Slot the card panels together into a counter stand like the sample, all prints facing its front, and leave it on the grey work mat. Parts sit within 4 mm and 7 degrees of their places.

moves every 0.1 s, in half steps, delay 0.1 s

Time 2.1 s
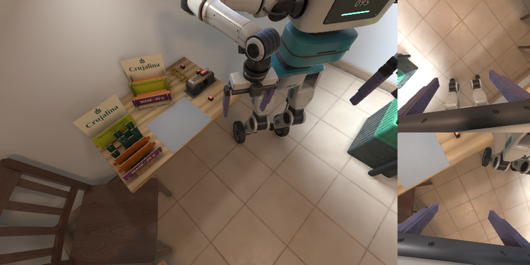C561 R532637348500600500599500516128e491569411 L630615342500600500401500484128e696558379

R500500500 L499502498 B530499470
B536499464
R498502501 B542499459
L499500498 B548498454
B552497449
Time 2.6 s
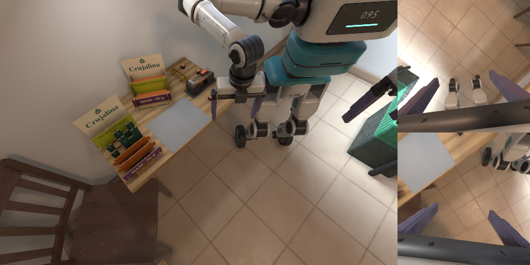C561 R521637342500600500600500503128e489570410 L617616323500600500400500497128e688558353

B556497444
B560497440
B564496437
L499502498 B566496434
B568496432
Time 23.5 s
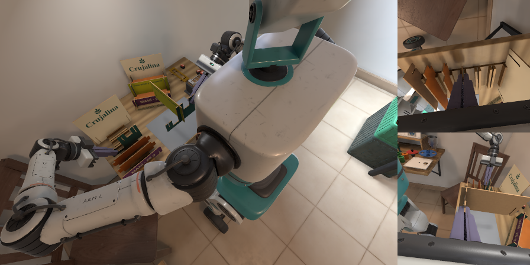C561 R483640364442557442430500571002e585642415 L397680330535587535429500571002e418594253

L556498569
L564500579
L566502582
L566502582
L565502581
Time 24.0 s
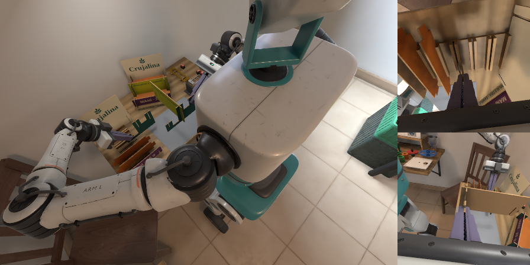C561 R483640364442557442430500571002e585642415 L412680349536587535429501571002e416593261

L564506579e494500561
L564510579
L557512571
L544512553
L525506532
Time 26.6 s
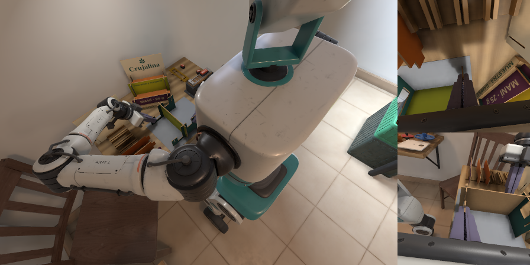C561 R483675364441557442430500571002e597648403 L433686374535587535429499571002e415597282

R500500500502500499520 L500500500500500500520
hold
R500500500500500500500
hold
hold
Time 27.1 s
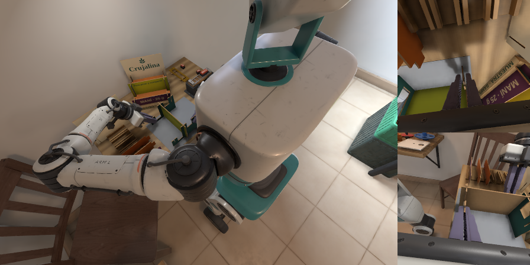C561 R483675364442557442430500571014e596648403 L433686375535587535429499571022e415597282

hold
R501498502 L499498498
R511488512 L493484492
R523476524 L485464486
R541462539 L475440477
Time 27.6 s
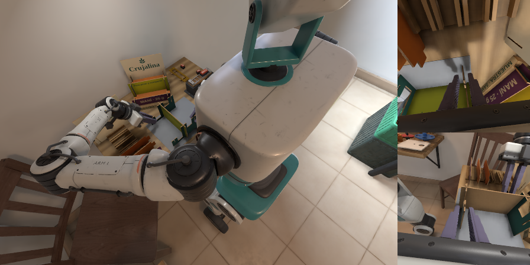C561 R485674366442557442430500571022e597648404 L432684373535587536429499571022e415596281

R553452553 L471428466498500501500
R560452560e556448526 L473436444491500508500e497452454
R563456561e557446518 L480456424485500513500e500450452
R564458563 L484478408479500519500
R560462560 L490490398474500524500
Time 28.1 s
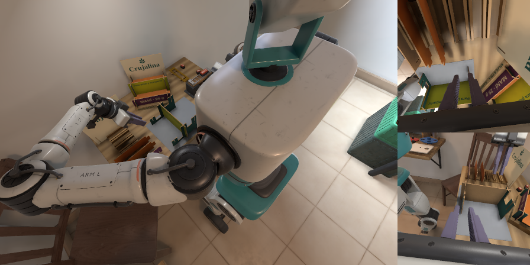C561 R500661381442557443430500571022e611635410 L425669358528592529429499571022e414586269

R548472548 L491494395473500525500
R533482534 L491496395473500525500
R517490518 L491506399473500525500
L491516411476500523500
L493528439483500514500
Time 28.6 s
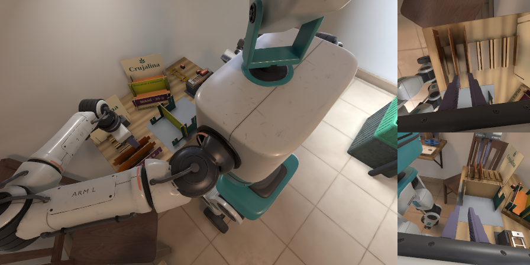C561 R510655391442557442430500571022e622623412 L422668331505600506429499570022e417579255

L498536471490502506500
L500526491
hold
hold
hold
L499514498e499500503
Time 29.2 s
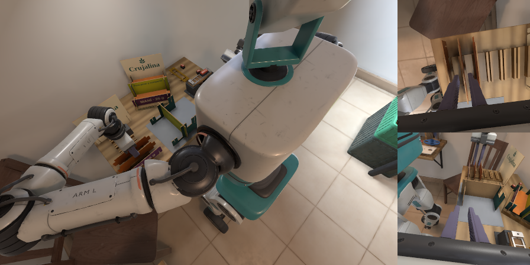C561 R510655391442557442430500571022e622623412 L422674325500600500429500571022e417581254

L498526497e499502505
L499530498
L500528500
L500518500
hold
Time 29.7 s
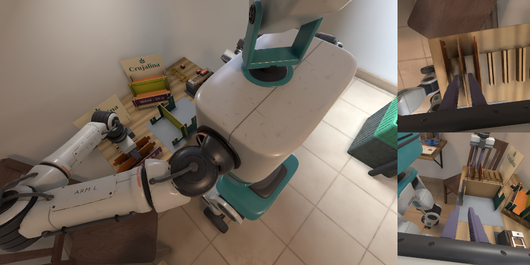C561 R510655391442557442430500571022e622624412 L421680324500600500430500571022e416582256

L500500500
hold
L500500500500500500478
hold
hold
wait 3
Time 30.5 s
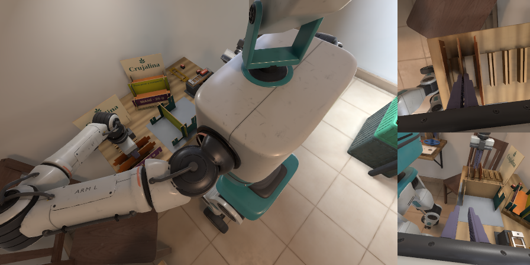C561 R510655391442557442430500571022e622624412 L421680324500600500429500571002e416582256

L500496500
L500474500
L500448500
L500420500
L501400502
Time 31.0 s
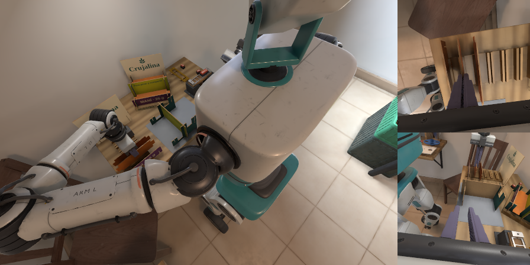C561 R510655391442557442430500571022e622624412 L421675324500600500429500571002e417581254

L511400512496510500500e502460503
L524414526491524500500
L539446544487540501500
L550478559483552498500
L555494563481556499500
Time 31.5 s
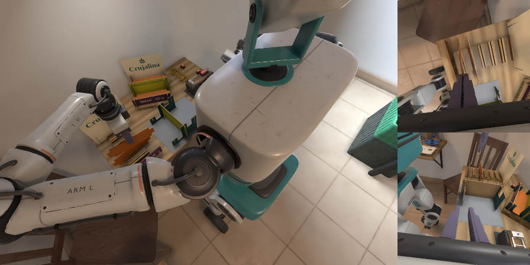C561 R510655391442557442430500571022e622623412 L426651330499600495443504582002e417571260

L556496565484556500500e503478623
L555494563484556500500e514480621
L555494563484556500500e523490621
L556496565483558498500e532494616
L553496564483558498500
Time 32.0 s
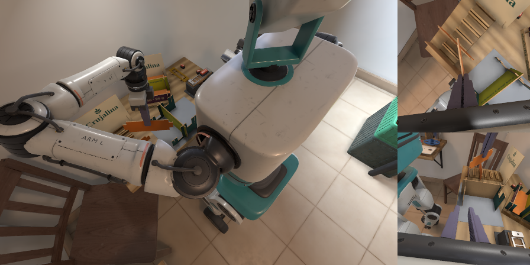C561 R510655391442557442430500571022e622623412 L442650347492597479493520598002e418566294

L552494567484556500500
L552494567484556500500
L552494567484556500500
L551496565484556500500
L543506556487548501500
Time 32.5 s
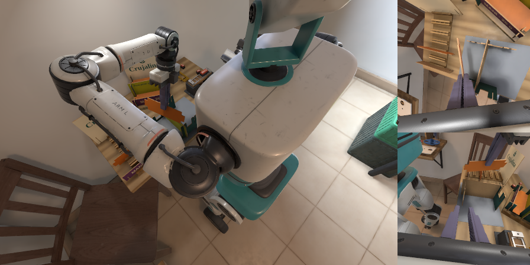C561 R510655391442557442430500571022e622623412 L456648366479593470544536582002e433567323

L531518542491536500500
L515530522496520500500
L504536507
L501524502
L500510500
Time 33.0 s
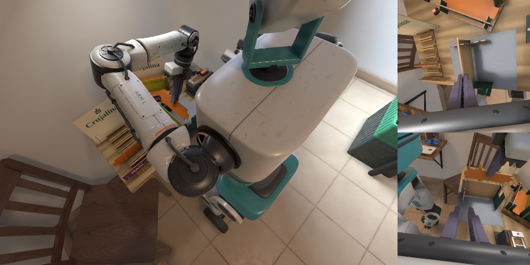C561 R510655391442557442430500571022e622623412 L463654375470590470564543564002e443572335

hold
hold
L500504500
L500512500
L500528500
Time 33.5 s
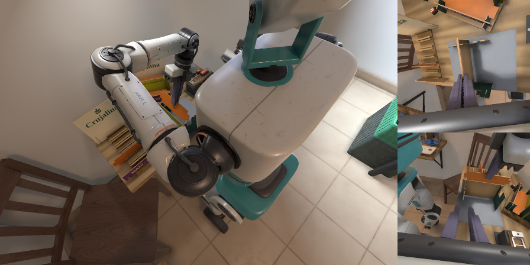C561 R510655391442557442430500571022e622623412 L463655375470591470564542564002e443573336

L500540500
L500550500
L498556501
L500548500
L500532500
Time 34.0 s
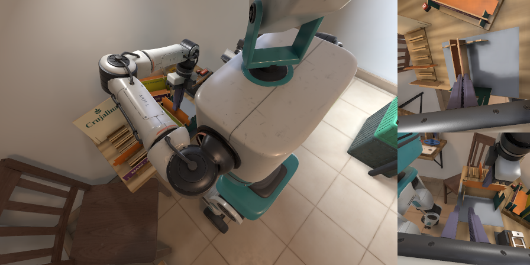C561 R510655391442557442430500571022e622623412 L463667375470591470564543564002e444579337

L500514500
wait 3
L500500500
hold
L500500500500500500518
hold
hold
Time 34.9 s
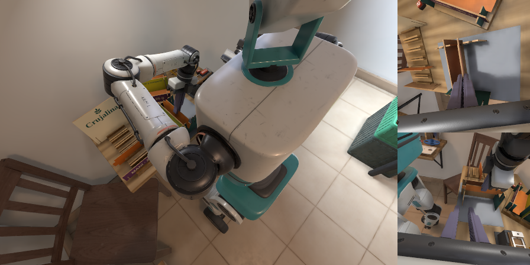C561 R510655391442557442430500571022e622623412 L463671375470591470564542564002e444582337

hold
L501502502
L506510506
L510518510
L515524514
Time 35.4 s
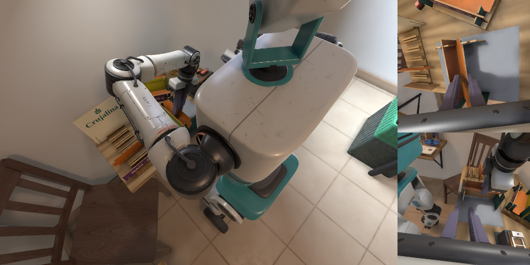C561 R510655391442557442430500571022e622623412 L464673376470591470564542564020e445583338

L516524516
L519514517
L522494522
L527458526
L528428528
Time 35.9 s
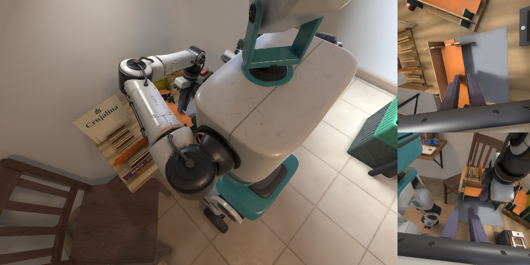C561 R509655391442557442430500571022e622623412 L470674381470591470564542564020e451586342

L512422514502492499500
L491434492506482499500e477454483
L461466465512468500500
L441494441513454499500
L429510432515446498500
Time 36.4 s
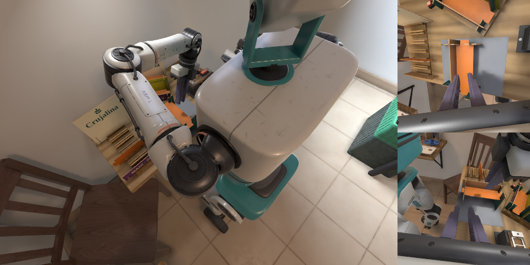C561 R510655391442557442430500571022e622623412 L467659379475593471551538577020e447576339

L427510433516446500500
L427510433516446500500
L427510433516444500500
L427512433516444500500
L427510433516444500500e453498389
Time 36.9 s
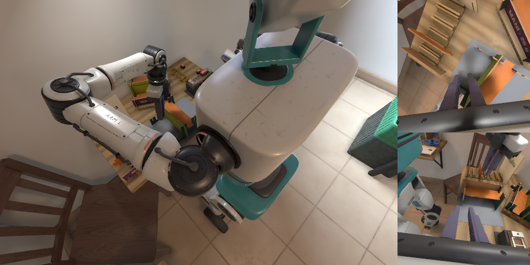C561 R510655391442557442430500571022e622623412 L447662360490597478504523597020e424574313

L426510434516446500500e462494381
L424510435516446500500
L426510434516446500500
L426510434516446500500
L426516439516448500500
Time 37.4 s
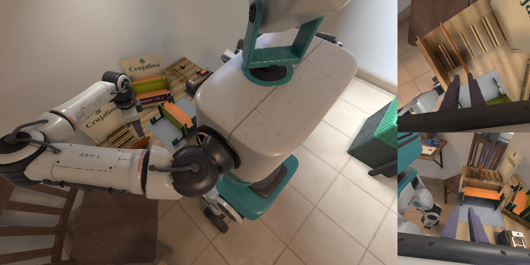C561 R510655391442557442430500571022e622623412 L426665342498600491454507589020e415575281

L434526445513452499500
L456538463507468500500
L478542482503486501500
L494528494501496502500
hold
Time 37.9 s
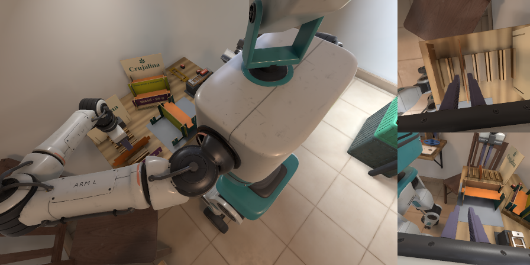C561 R510655391442557442430500571022e622623412 L414673332500600500429500571020e415580261

hold
hold
L499512503
L501526502
L500532500e498506508
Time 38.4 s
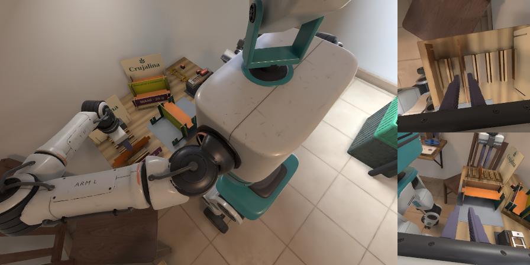C561 R510655391442557442430500571022e622623412 L414676332500600500429500571020e415581261

L500528500e498504513
L500516500
L500506500
L500500500
hold
L500500500500500500480
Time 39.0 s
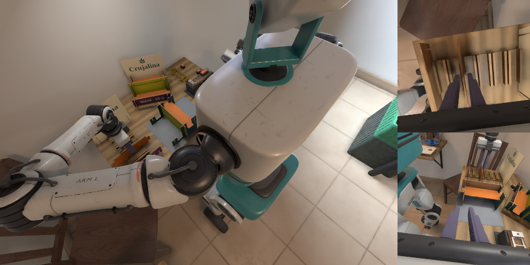C561 R510655391442557442430500571022e622623412 L414680332500600500429500571020e415582263

hold
hold
hold
L500496500
L500476500
L500450500
